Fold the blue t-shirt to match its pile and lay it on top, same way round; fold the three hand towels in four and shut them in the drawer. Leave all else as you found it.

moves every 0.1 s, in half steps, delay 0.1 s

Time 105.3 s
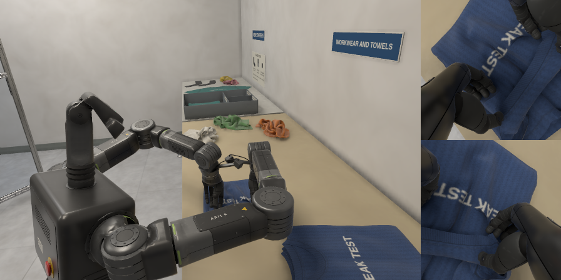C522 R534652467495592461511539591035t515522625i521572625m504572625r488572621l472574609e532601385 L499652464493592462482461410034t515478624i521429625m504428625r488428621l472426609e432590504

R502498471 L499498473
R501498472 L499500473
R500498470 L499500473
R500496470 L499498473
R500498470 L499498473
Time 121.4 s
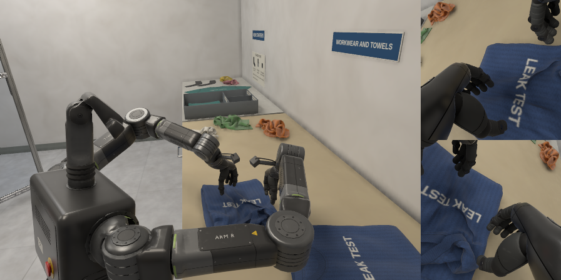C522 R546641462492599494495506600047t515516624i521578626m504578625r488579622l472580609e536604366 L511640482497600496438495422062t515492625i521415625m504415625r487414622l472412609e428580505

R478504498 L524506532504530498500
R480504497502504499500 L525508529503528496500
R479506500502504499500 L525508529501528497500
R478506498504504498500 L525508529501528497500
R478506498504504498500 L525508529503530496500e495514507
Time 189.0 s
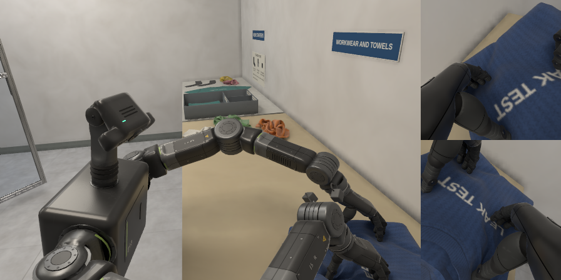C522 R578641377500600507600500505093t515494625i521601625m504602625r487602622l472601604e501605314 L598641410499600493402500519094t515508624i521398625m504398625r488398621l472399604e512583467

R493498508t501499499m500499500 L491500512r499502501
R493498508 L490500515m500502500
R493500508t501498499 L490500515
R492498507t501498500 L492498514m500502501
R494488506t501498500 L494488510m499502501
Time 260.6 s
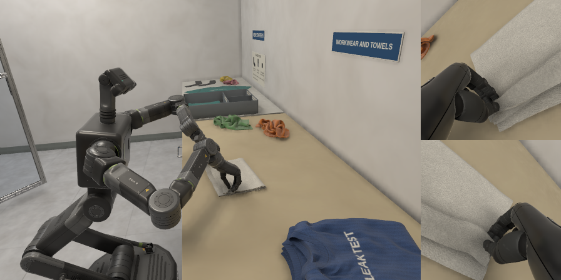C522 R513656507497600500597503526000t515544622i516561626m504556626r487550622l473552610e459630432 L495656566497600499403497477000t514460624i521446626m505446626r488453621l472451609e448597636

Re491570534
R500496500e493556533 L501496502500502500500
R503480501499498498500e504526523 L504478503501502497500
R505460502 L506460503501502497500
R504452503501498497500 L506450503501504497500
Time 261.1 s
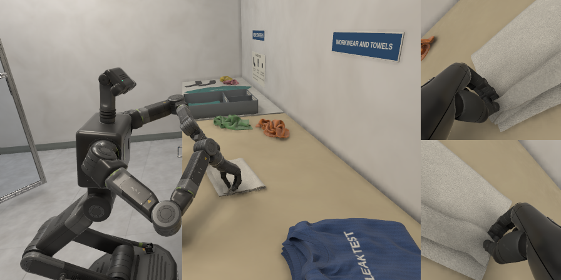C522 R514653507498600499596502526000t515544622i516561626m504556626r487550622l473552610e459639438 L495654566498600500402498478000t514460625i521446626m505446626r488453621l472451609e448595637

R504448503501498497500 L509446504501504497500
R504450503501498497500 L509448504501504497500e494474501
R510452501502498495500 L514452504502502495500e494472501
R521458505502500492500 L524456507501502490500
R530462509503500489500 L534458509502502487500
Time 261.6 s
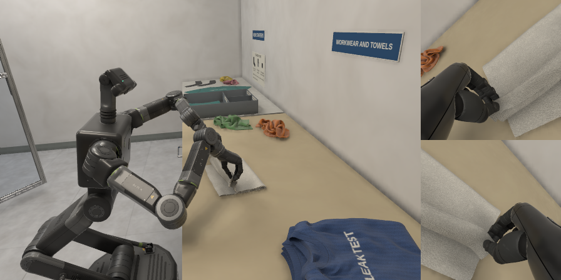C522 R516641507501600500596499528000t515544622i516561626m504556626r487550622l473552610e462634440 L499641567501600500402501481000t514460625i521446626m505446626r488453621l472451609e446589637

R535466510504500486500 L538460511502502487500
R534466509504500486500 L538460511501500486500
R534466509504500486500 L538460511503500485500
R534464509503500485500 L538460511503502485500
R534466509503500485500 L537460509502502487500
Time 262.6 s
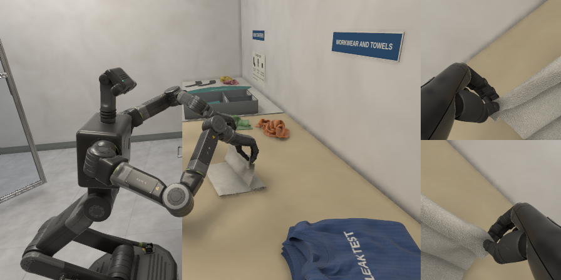C522 R536625512523597507593476528000t515544622i516561626m504556626r487550622l473552610e468628447 L520622573524597505404525484000t514460624i521445626m505446626r488453621l472451609e445584636

R533466510504500486500 L538460511501500486500
R534466509503500485500 L538460511504500486500
R533466510503500485500 L538460511503500485500
R533466510504500486500 L537460509503502485500
R535466510504500486500 L537460509501502486500
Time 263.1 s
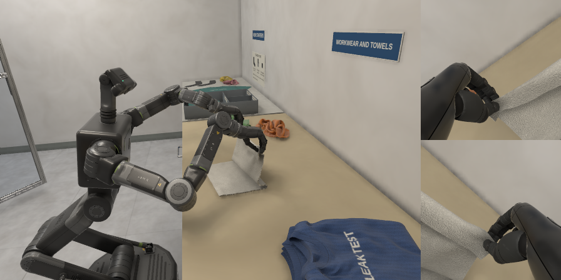C522 R545616515535593510589464527000t515544622i516561626m504556626r487550622l473552610e470625451 L531612576536593506408537485000t514460624i521445626m505446626r488453621l472451609e446583635

R535476510504500486500 L540472510502502487500e506496490
R535502510504500486500 L541500512502500487500e508510493
R536524508503500489500 L541528512500500488500e512522493
R539536508503500489500 L542542509500500488500
R538534511503500489500 L542538511500500488500
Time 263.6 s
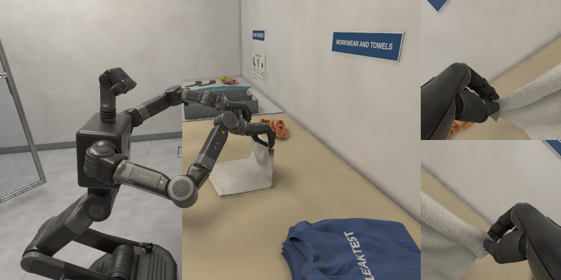C522 R555616517544589513585454526000t516544622i516561626m504556626r487550622l473552610e471627454 L542612579545589507412546486000t514460624i521445626m505446626r488453621l472451609e448585633

R537534509503500489500 L542538509500500488500
R536532508503500489500 L540538510503500489500
R537534509503500489500 L540538510503500489500
R538534511503500489500 L542538511500500488500
R537534509503500489500 L542540511500500488500
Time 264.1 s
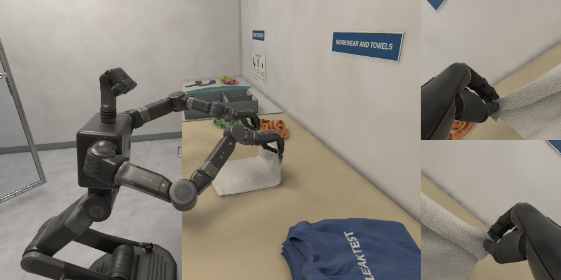C522 R566625520551584515581446525000t516544622i516562626m504556626r487550622l473552610e470632458 L554622581553584509417554487000t514460624i521445626m505446626r488453621l472451609e451594631

R537536509503500489500 L542540511500500488500e514530481
R537534509505500488500 L542538511503500489500
R537532509505500488500 L541536512503500489500
R537536509503500489500 L541540512501500490500
R539534508503502489500 L542538511500500488500
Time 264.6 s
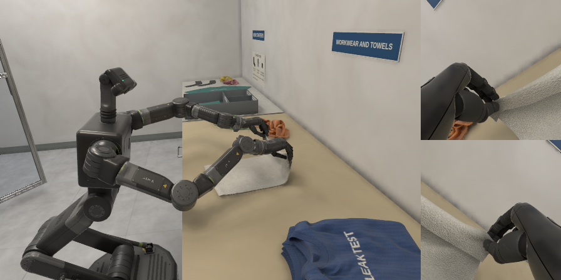C522 R576634523559579518575439523000t516545622i516562626m504556626r487550622l473552610e470636464 L565632584560579510422561488000t514460624i521445626m505446626r488453621l472451609e455602625

R539532508503502489500 L542538511500500488500
R539532508503500489500 L542538509502500487500
R537532509503500489500 L541536512502500487500
R537532509503500489500 L542538509500500488500
R537534509503502489500 L542538511500500488500e517538443
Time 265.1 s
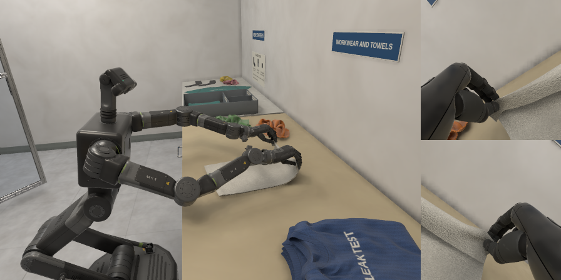C522 R587643525565573520570432521000t516545622i516562626m504556626r487550622l473552610e471636474 L577642587567573511428568489000t514460624i521445626m505446626r488453621l472451609e458613617

R536530508503502489500 L540536510501500490500e516534439
R529528507502500492500 L533528510501498490500
R527520503502500492500 L527526508501498490500
R515514503501500493500 L522518506
R500508504 L509512504
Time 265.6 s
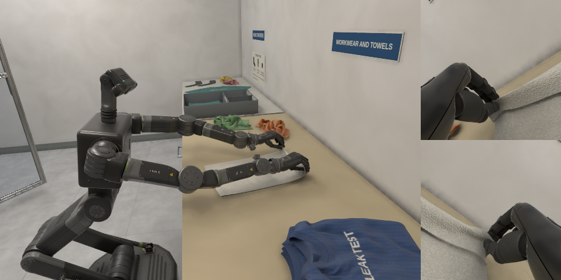C522 R597651527571567522564426520000t516545622i516562626m504556626r487550622l473552610e473626489 L587651589573567512433574490000t514460624i521445626m505446626r488453621l472451609e462620602

hold
hold
hold
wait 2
L495494498
Re501482513 L493494499
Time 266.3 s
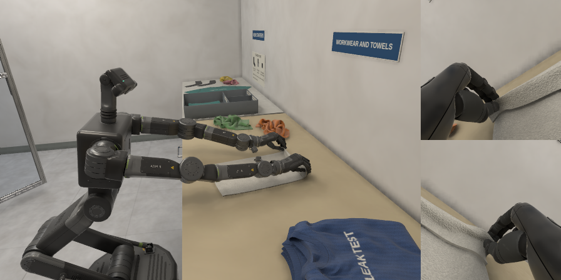C522 R597652528571567521564426520000t516545622i516562626m504556626r487550622l473552610e473625491 L588652590573567512434574489000t514460624i521445626m505446626r488453621l472451609e462621601

hold
hold
hold
hold
R495494498 L496492500
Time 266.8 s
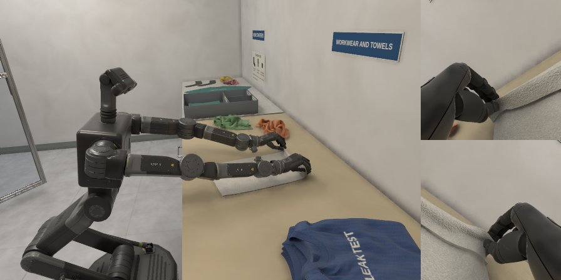C522 R597652528571567521564426520000t516545622i516562626m504556626r487550622l473552610e473623492 L588652590573567512434574489000t514460624i521445626m505446626r488453621l472451609e462621601

R493492499t503518491i504481493m500493496r500504501l499504500e501500502 L496490500t504473487i499515493m500507495r499495501l499495501
R493490499t500497499i504498498m500507499r500514501l499510501e501502497 L496490500t502497497i500496499m499493498r499483502l498483502
R493488499502500499500t499478502i502510499m500514500r499523500l499518501e500504496 L495490498t501519501i500485500m499483500r499475500l499476501
R492492498t498473502i502513499m500517499r501519499l500520500e499508494 L495492498t501524501i501483500m500487499r500481499l501481500
R493492499t499475502i502514500r501511499l501514499e499508494 L496492500t500523501i501483499m500486500r501491499l502491499
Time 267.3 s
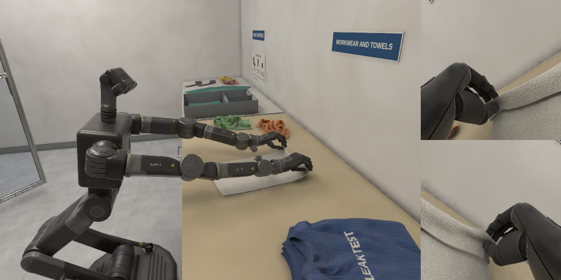C522 R597651528571567522564426519018t516533623i520566625m504566626r487567622l471566611e473624491 L588651590573567512434574489017t515467624i521436626m504434626r487433622l470432611e462620602

R493492499t500489501i501506500r501505500l501508499e500504496 L496492497t500510499i500492499r501494500l502493498
R492492498t500498500e500502496 L496492500t500502499m500496500l501495499
R492490498t500502500e501500497 L497490499t500499500
R492490498i500499500e501500497 L495490498
L495494498
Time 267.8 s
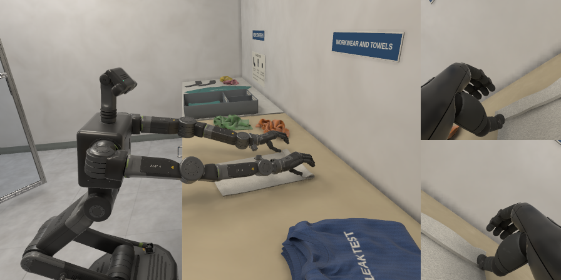C522 R597650528571567522564425519043t515518624i521576625m504576625r488575622l472577610e473625490 L588649590573567512434574489042t515482624i521424625m504425625r488425622l472422609e462619602

hold
hold
hold
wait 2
R486478496499500503500 L487480498499500503500
R476462497498500508500e500528438 L477462496499500507500
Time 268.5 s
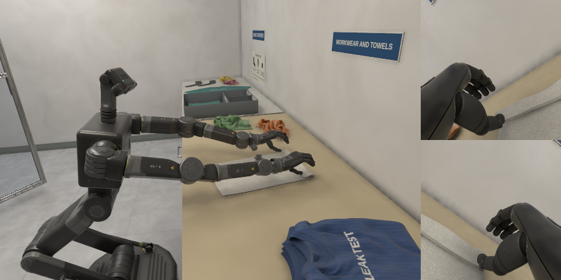C522 R597649528571567522564426519042t515518624i521575625m504576625r488575622l472577610e473627488 L588649590573567512434574489042t515482624i521424625m504425625r488424622l472422609e461619604

R468452495497500511500e502518428 L471448498499500510500
R462448498497500511500e503496439 L466446496498502513500
R461442496496500514500 L462442498497500515500
R455446493494500522500 L451446495496500523500
R448458488491498530500 L440458487496500530500e487438535
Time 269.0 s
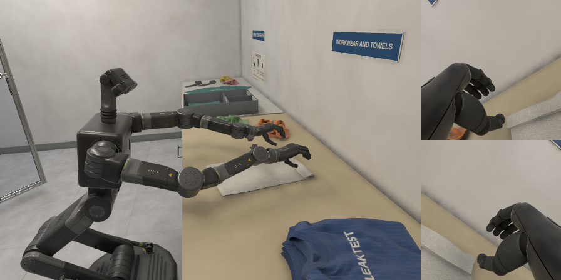C522 R589637527564574519571433521042t515518624i521575625m504576625r488575622l472577610e474627471 L580637589566574511427567488042t515482624i521424625m504425625r488424622l472422609e459607617

R443464483490498533500 L435466485496498534500e486438528
R443464483490498533500 L433466486494498535500e488442520
R444466485491500534500 L433470486494498535500
R446464484490500535500 L435466485494498535500
R444466485490500535500 L433468486494500535500
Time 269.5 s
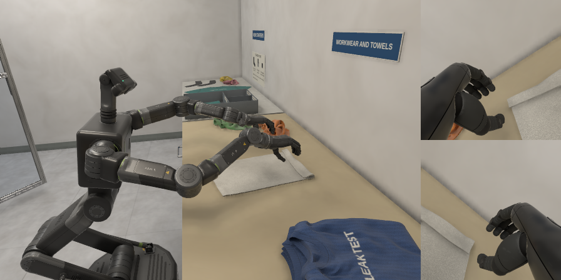C522 R575629522540591513587458526042t515519624i521575625m504576625r488575622l472577610e475618463 L563629585542590507411543484042t515482624i521424625m504425625r488424622l472422609e455593624

R446466484490500533500 L435466485494500535500
R446466484490500533500 L435466485494498535500
R446468484489500534500 L435466485494498535500e496466493
R446466484489498534500 L436466487494498535500e497466490
R449470487490498533500 L441470489495498532500
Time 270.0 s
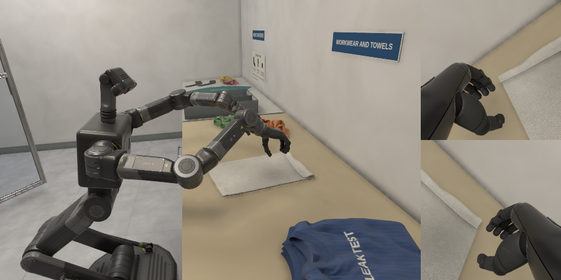C522 R560622518512599504595487529042t515519624i521575625m504576625r488575622l472577610e476609463 L546622581513599502403513482042t515482624i521424625m504425625r488424622l472422609e452584625

R466478491494500522500 L461478492496498523500
R485490497 L482490496
hold
hold
hold
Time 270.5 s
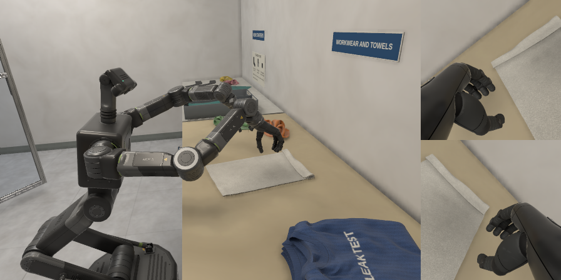C522 R554619516500600500596500529042t515519624i521575625m504576625r488575622l472577610e476605464 L539619580500600500402500481042t515482624i521424625m504425625r488424622l472422609e452582624

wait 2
L500498500
L502500499
hold
R497498499
hold
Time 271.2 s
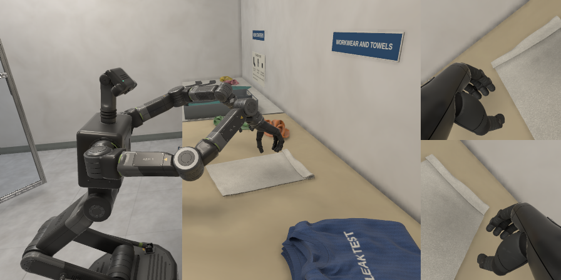C522 R554619516500600500596500529042t515519624i521575625m504576625r488575622l472577610e476605464 L539619580500600500402500481042t515482624i521424625m504425625r488424622l472422609e453582624

hold
R503522501500502500500 L503522501
R507548501 L509548500500498500500
R511566503500504500500 L512564500
R512564500 L512562498500498500500
R510560501500504500500 L511562499499498498500e509528495
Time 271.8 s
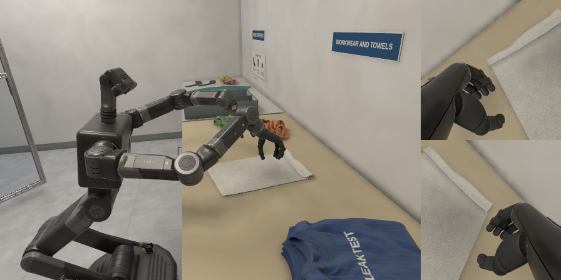C522 R557631517500600500596500527042t515519624i521575625m504576625r488575622l472577610e476612464 L542631580500600500402500480042t515482624i521424625m504425625r488424622l472422609e454588623

R510558501 L511560499499496498500
R508560502502504499500 L511560499
R508562502 L511562499500498500500
R510562501499504498500 L512562500500498500500
R510558501 L511556499
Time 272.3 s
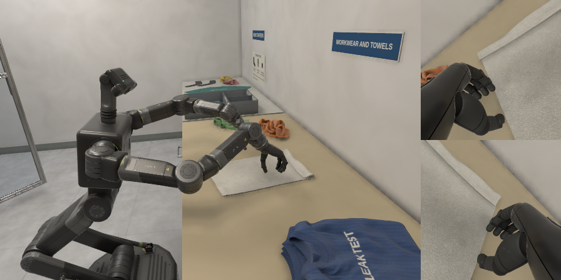C522 R560647517500600500597500524042t515519624i521575625m504576625r488575622l472577610e475620465 L545647579500600500403500477042t515482624i521424625m504425625r488424622l472422609e456596622

R505536502500502500500e499510507 L506536499500498500500
R500512500e499500503
hold
L496496500
hold
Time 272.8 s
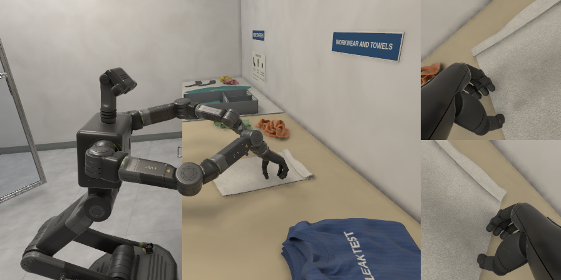C522 R560651517500600500597500523042t515519624i521575625m504576625r488575622l472577610e475621466 L546652579500600500403500477042t515482624i521424625m504425625r488424622l472422609e457598620

hold
hold
R500498500
hold
hold
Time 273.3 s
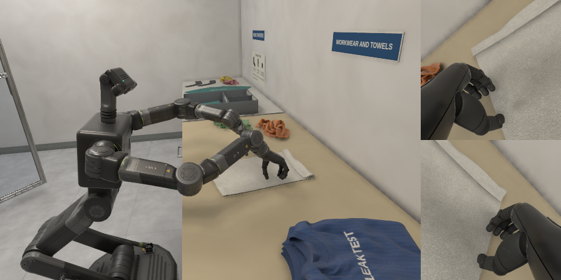C522 R561652517500600500597500523042t515519624i521575625m504576625r488575622l472577610e475621466 L546652579500600500403500477042t515482624i521424625m504425625r488424622l472422609e457598620

hold
R497504499 L498504501
R497510499 L497512499
R497516499 L497516499
R497516499 L497516499
R497516499 L498516501
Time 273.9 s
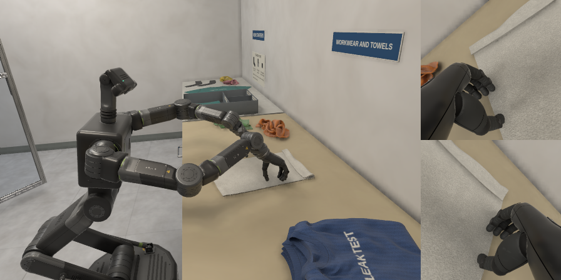C522 R561655517500600500597500523042t515519624i521575625m504576625r488575622l472577610e474622466 L546655579500600500403500477042t515482624i521424625m504425625r488424622l472422609e457600620

R498516501 L498516501e501508497
R498516501 L498516501e502504495
R497514499 L497514499
R497508499 L497508499
hold
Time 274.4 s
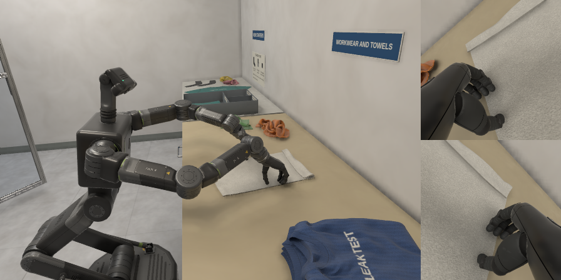C522 R561658517500600500597500523042t515519624i521575625m504576625r488575622l472577610e474624466 L546658579500600500403500477042t515481624i521424625m504425625r488424622l472422609e457601620

Li500501500
hold
Rm501499500
R497504499500500500500t500504500i500495500m500496500r500494500l500496500 L497504499502500499500t500495500i500505500m500505500r500506500l500504500
R497502499501500497500 L497504499501500497500
Rt500504500i500495500m500496500r500494500 L497504499501500497500r500506500l500504500
R497504499501500497500t500504500i500495500m500496500r500494500l500496500 L497504499501500497500t500495500i500505500m500504500r500506500l500504500
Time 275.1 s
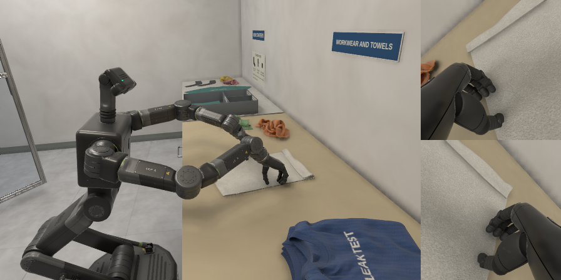C522 R561658518502600501597498523036t515521624i521571625m504572625r488570622l472574610e474625465 L546658579502600500403502477035t515479624i521429625m504429625r488430622l472426609e457601620

Rt500504500i500495500m500496500r500494500l500495500 Lm500504500r500506500l500505500
Rt500504500i500495500m500496500r500494500 Lt501495500i500505500m500504500r500506500l500505500
Rt500505500i500495500m500496500r500494500l500495500 Lt501495500i500505500m500504500r500506500l500505500
Rt500505500i500495500m500496500r500494500l500494500 Lt501494500i500505500m500504500r500506500l500505500
Rt500505500i500494500m500496501r500494500l500494500 Lt501494500i500505500m500504500r500506500l500506500
